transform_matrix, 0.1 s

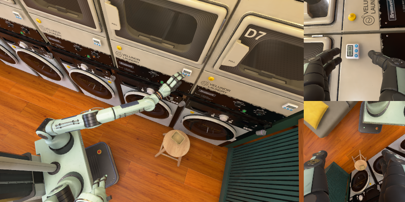R 348 -330 1307, 0 0 -100, 0 100 0, 152, tips 0 -92 177, 15 90 178, -15 90 178. L 1007 152 1258, 96 26 10, 11 0 -99, 80, tips 0 52 176, 15 -50 178, -15 -50 178. Camera 549 -318 2194, 20 38 -90, 92 -40 4
right matrix: -1.000 0.000 0.000 0.348 0.000 1.000 0.000 -0.330 0.000 0.000 -1.000 1.307; gripper: 0.152; thumb: 0.000 -0.092 0.177; index: 0.015 0.090 0.178; middle: -0.015 0.090 0.178
left matrix: 0.255 0.108 0.961 1.007 -0.966 0.000 0.257 0.152 0.028 -0.994 0.104 1.258; gripper: 0.080; thumb: 0.000 0.052 0.176; index: 0.015 -0.050 0.178; middle: -0.015 -0.050 0.178

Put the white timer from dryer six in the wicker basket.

left matrix: 0.225 0.098 0.969 1.010 -0.974 0.027 0.223 0.150 -0.005 -0.995 0.101 1.269; index: 0.015 -0.051 0.178; middle: -0.015 -0.051 0.178
